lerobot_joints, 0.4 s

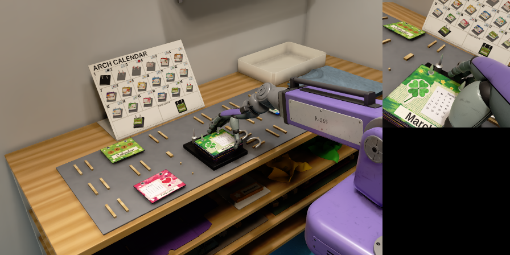R joints 14 77 13 41 -47 -32, 638 -23 66, 6 37 -93, 99 5 9, 93, tips 16 -16 119, 21 106 117, 4 112 119, -13 112 116, -28 103 97. Torso joints 687. Base. Camera -208 730 785, 69 -51 -51, -62 -78 -6
{"j1.pos": 14.2, "j2.pos": 77.0, "j3.pos": 12.6, "j4.pos": 41.2, "j5.pos": -46.6, "j6.pos": -31.6, "grip.pos": 100, "thumb_x.pos": 15.5, "thumb_y.pos": -15.8, "thumb_z.pos": 118.6, "index_x.pos": 21.2, "index_y.pos": 106.1, "index_z.pos": 117.0, "middle_x.pos": 4.0, "middle_y.pos": 111.7, "middle_z.pos": 119.4, "ring_x.pos": -13.0, "ring_y.pos": 111.6, "ring_z.pos": 116.0, "little_x.pos": -28.3, "little_y.pos": 103.2, "little_z.pos": 97.4, "t1.pos": 687.3, "forward.pos": 0.0, "left.pos": 0.0, "turn_left.pos": 0.0}

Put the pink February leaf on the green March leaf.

{"j1.pos": 14.0, "j2.pos": 79.2, "j3.pos": 8.5, "j4.pos": 39.9, "j5.pos": -48.1, "j6.pos": -29.5, "grip.pos": 100, "thumb_x.pos": 15.5, "thumb_y.pos": -15.9, "thumb_z.pos": 118.6, "index_x.pos": 21.2, "index_y.pos": 109.2, "index_z.pos": 115.3, "middle_x.pos": 4.0, "middle_y.pos": 111.5, "middle_z.pos": 119.9, "ring_x.pos": -12.9, "ring_y.pos": 112.1, "ring_z.pos": 116.2, "little_x.pos": -28.3, "little_y.pos": 106.6, "little_z.pos": 94.9, "t1.pos": 687.4, "forward.pos": -0.1, "left.pos": -0.2, "turn_left.pos": 0.0}
